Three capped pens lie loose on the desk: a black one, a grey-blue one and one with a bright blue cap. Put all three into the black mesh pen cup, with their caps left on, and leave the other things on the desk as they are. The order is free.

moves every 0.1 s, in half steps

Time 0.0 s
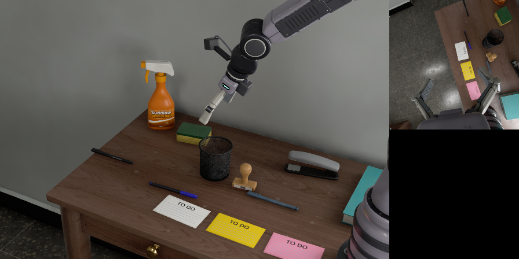C532 R514654517466592521551500586092

R500500500500500500489
R501508504500500498500
R500518510499502496479
R500540522499504494500
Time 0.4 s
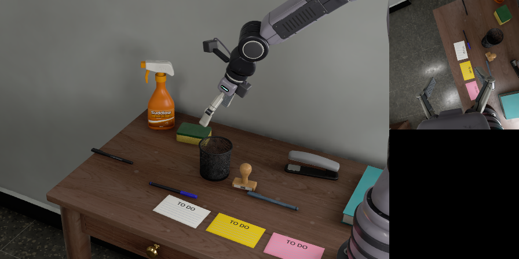C532 R514656519468592521552499585079

R500564536499502492477
R502588550501498496500
R504602560503494504484
R505608564504492510500
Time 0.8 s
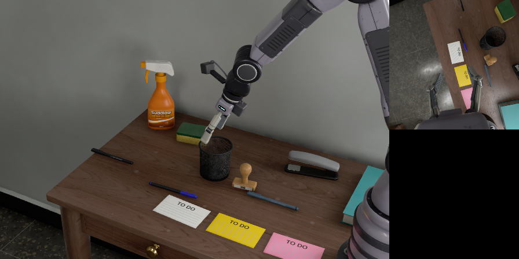C532 R515675529468593521550498586053

R505608566504492512482
R503610566502492514500
R503608566499494518487
R503608566499494520500
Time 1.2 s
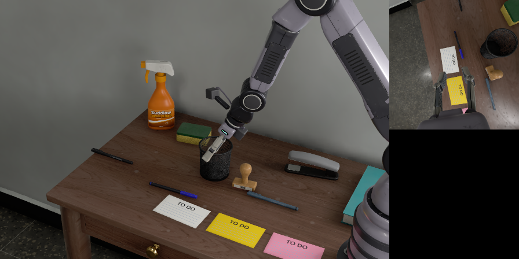C532 R515698543457588519546503589032

R501610565500494524500
R497606555500496522500
R493596544499498516500
R491576530499498508500
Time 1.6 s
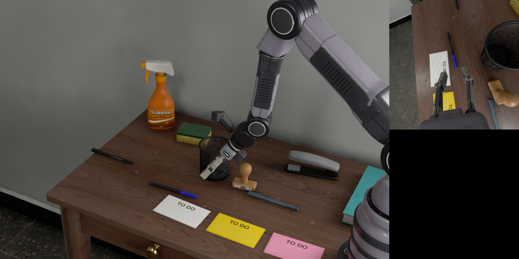C532 R514719553445582517542510590032

R493552517499500504500
R495526507
hold
hold
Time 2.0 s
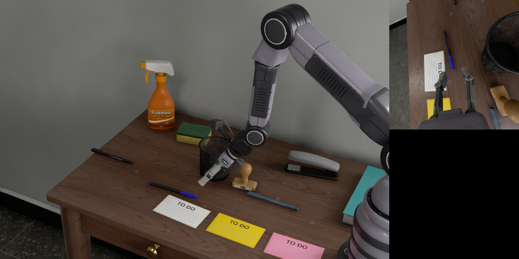C532 R514724555444581517542511590032

hold
R500500500
R498502500500500500494
R490510500
R480520501500498500493
R468536503
